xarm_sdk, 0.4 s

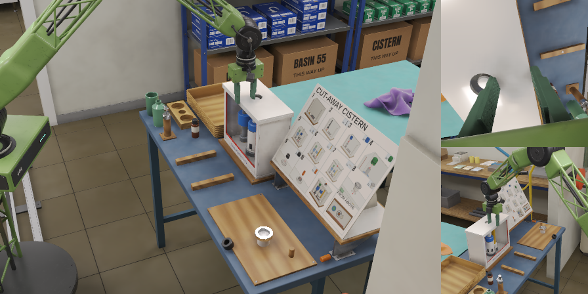R 903 210 1030, 1 0 -100, -88 -47 -1, 46. Base. Camera 961 -1389 1908, -7 83 -56, 100 9 0
arm.set_servo_cartesian([903.4, 210.3, 1030.4, -179.6, -0.1, -61.7])
arm.set_gripper_position(375)
base.move(0.0, 0.0, 0.0)

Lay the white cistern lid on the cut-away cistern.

arm.set_servo_cartesian([903.6, 210.6, 1030.1, -179.6, -0.1, -61.7])
arm.set_gripper_position(458)
base.move(-0.1, 0.1, 0.0)
